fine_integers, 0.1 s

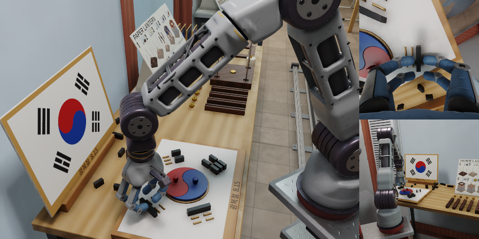R 802 -162 43, 0 0 -100, 97 24 0, 15, tips 18 -16 131, 18 16 131, -18 16 131, -18 -16 131. Base. Camera 1004 362 666, -41 -72 -57, -87 49 0
80174,-16247,4278,-19322,-24753,1,1522,1842,-1566,13059,1842,1556,13098,-1842,1579,13076,-1842,-1601,13097,0,0,0

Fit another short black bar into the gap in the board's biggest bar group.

81479,-19628,5178,-17206,-26268,3,1479,1842,-1518,13058,1842,1526,13091,-1842,1594,13069,-1842,-1649,13092,-20,-16,-1
